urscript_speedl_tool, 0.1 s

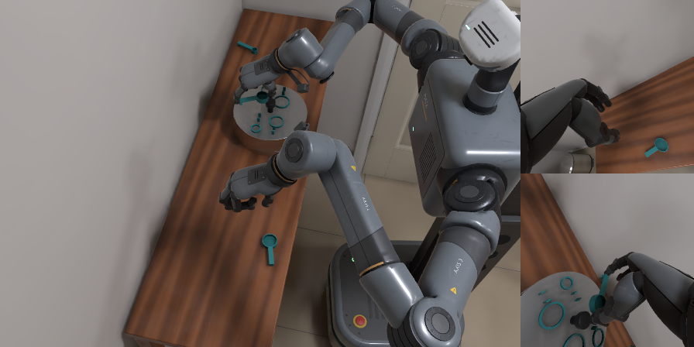R -16 1058 964, -8 96 25, -99 -5 -14, 52, tips 16 0 124, 28 91 125, 6 45 64, -14 42 56. L -19 953 572, 0 100 -2, 100 0 -1, 47, tips 17 -15 123, 26 -78 124, 6 -78 124, -13 -41 66. Base. Camera 1209, 0 83 56, 100 0 0

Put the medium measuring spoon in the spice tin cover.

speedl(in_tool([0.056, -0.117, -0.003, 0.26, 0.02, 0.94]), a=5) # right
rq_move(159) # right
set_thumb([0.000, 0.000, 0.000]) # right
set_index([0.000, 0.000, 0.000]) # right
set_middle([0.000, 0.000, 0.000]) # right
set_ring([0.000, 0.000, 0.000]) # right
speedl(in_tool([0.000, 0.000, 0.000, 0.00, 0.00, 0.00]), a=5) # left
rq_move(130) # left
set_thumb([0.000, 0.000, 0.000]) # left
set_index([0.000, 0.000, 0.000]) # left
set_middle([0.000, 0.000, 0.000]) # left
set_ring([0.000, 0.000, 0.000]) # left
set_base([0.000, 0.000, 0.00])
